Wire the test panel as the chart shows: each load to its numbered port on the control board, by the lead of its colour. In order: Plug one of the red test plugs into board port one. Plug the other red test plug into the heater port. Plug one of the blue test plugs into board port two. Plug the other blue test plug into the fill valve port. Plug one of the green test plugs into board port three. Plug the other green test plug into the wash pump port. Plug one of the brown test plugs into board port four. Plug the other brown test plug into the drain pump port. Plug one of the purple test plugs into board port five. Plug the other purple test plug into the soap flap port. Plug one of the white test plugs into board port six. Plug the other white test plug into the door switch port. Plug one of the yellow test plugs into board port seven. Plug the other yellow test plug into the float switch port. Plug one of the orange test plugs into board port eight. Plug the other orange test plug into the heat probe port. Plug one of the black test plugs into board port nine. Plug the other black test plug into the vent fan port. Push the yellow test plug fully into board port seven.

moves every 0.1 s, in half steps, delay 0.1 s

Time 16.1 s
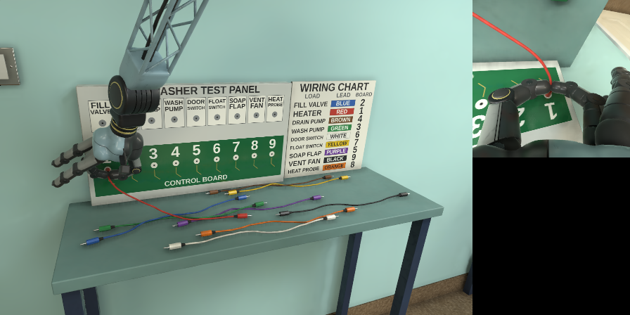C520 R417588447459585534414476454000t500487657i530613666m500508660r470615665e510446375

R501498497t500490501i500509492m500511500r500509492
Rt500489502i500507494m500513501r500509492
Rt500491501m500512501
Rt500496500i500505496m500506501r500503497
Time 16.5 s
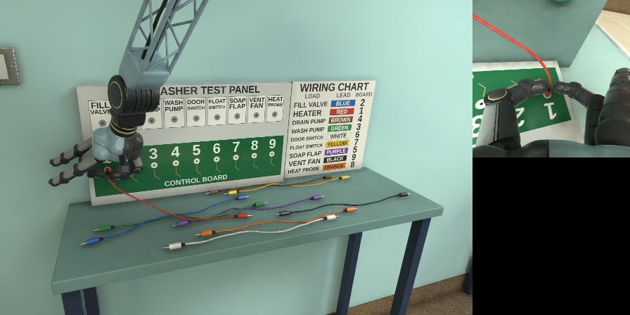C520 R417588446459585534414476454013t500480658i530619662m500517659r470619662e510445375

Ri500505496m500502500r500503497
R504498502r500506495
R504494500
R510488494i500502498r500505496
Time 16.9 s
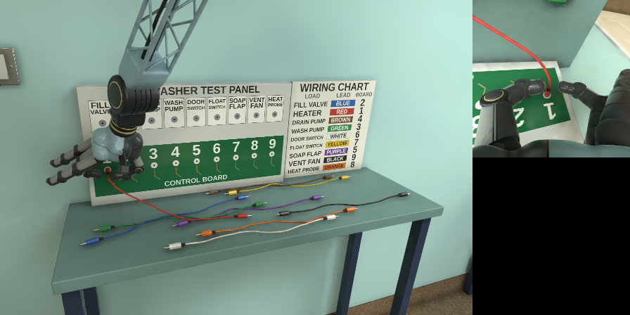C520 R417587446459585533414476454023t500476658i530623658m500522660r470620661e511445375

R520480483r500503497
R532472473500502500500
R551470461500510500500
R570476454499520498500
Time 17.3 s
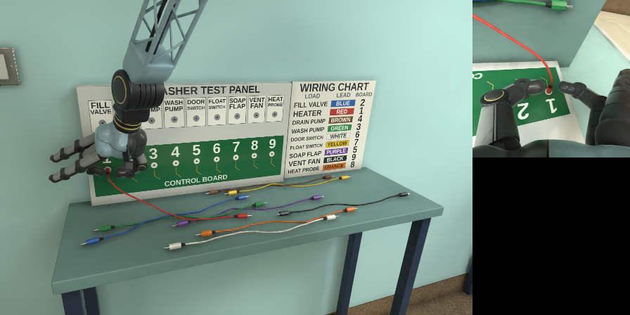C520 R423583442459585534414476455023t500476658i530623659m500522660r470624657e513435371

R584488449497532495500
R594496455496544493500e487486371
R599508466493554493500
R607516478493564493500
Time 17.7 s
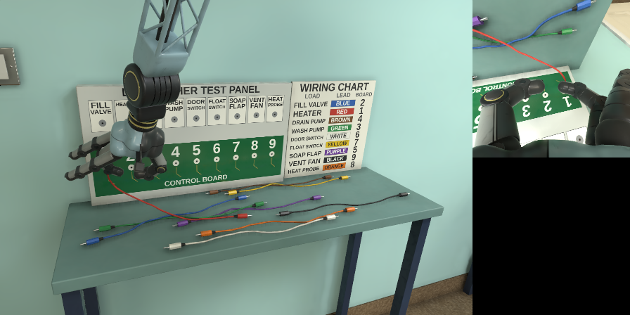C520 R440581433470586540405477477023t500476658i530623659m500522660r470625657e512430351

R611520489493572493500
R619526501490582492500
R629530513487590494500
R633530527486594497500
